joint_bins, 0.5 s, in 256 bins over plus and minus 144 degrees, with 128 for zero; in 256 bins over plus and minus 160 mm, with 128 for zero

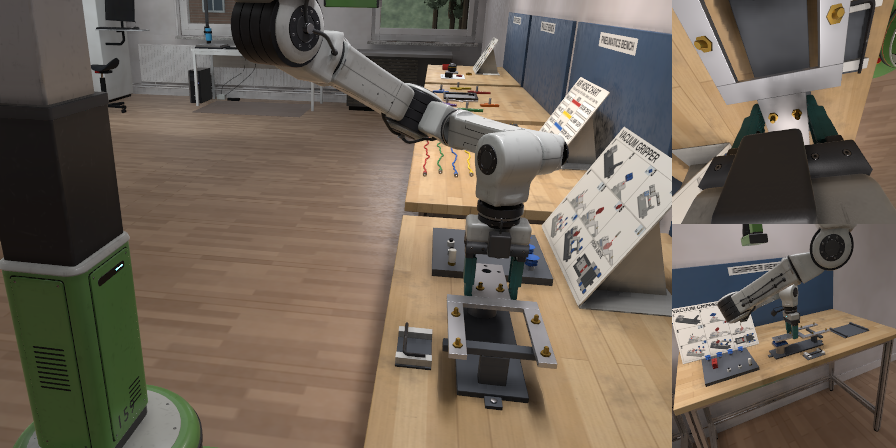R joints -59 64 101 114 -62 -91 32, 687 -27 90, 0 0 -100, -100 -2 0, 60. Torso joints 540. Base. Camera 583 -906 528, -16 92 -36, 98 18 2

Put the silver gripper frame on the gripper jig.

128 127 129 127 129 129 128 135 128 128 128 128
